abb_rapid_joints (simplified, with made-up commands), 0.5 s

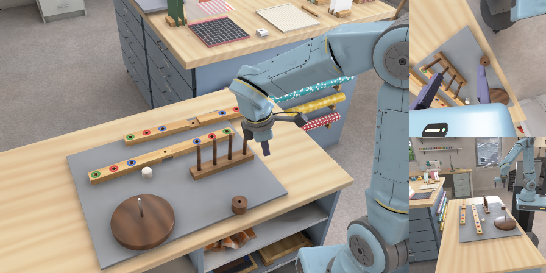R joints 71 6 26 124 -34 71 -57, 255 -256 221, -24 0 -97, -2 100 0, 69. Torso joints 497. Base. Camera 458 428 882, -6 -75 -66, -100 9 -1
MoveAbsJ [70.9,6.5,26.2,124.4,-34.4,71.1,-56.8], v10, fine, tool0;
g_MoveTo 69.0;
Set_torso [496.6];
Set_base [0.0,0.0,0.0];

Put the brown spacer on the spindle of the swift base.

MoveAbsJ [61.3,22.5,29.1,128.7,-43.1,58.7,-28.3], v300, fine, tool0;
